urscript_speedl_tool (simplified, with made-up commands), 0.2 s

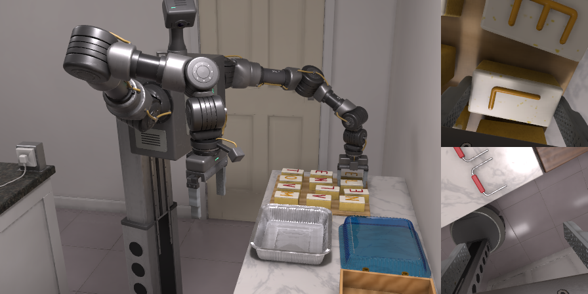R -43 513 1016, 0 100 0, -45 0 -89, 110. L 514 883 1869, -1 100 0, 99 1 -17, 90. Base. Camera 932, -1 35 94, 100 3 0

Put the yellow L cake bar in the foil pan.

right: speedl(in_tool([0.000, 0.000, 0.000, 0.00, 0.00, 0.00]), a=5)
right: rq_move(0)
left: speedl(in_tool([0.000, 0.000, 0.000, 0.00, 0.00, 0.00]), a=5)
left: rq_move(70)
set_base([0.000, 0.000, 0.00])
